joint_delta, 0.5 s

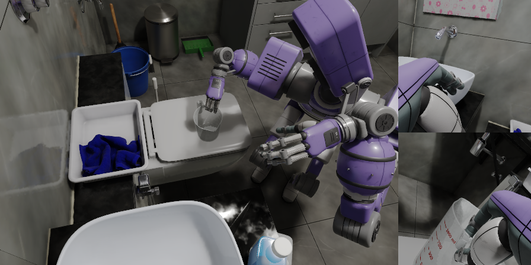R joints -2 -1 84 139 98 -93 -56, 199 -367 585, 18 6 -98, 92 33 19, 0, tips 15 40 124, 19 53 125, 2 50 125, -13 53 121. L joints 114 7 -27 141 39 -107 86, 468 -61 947, 25 -78 -57, -92 0 -40, 96, tips 15 12 123, 21 -106 124, 4 -106 125, -13 -107 122. Torso joints 102. Camera 871 -15 1466, -49 -31 -81, -58 82 4

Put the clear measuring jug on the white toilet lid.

R431482392485471608440500t500527487i500481491m503491494r500498499 L500500500500500500500500
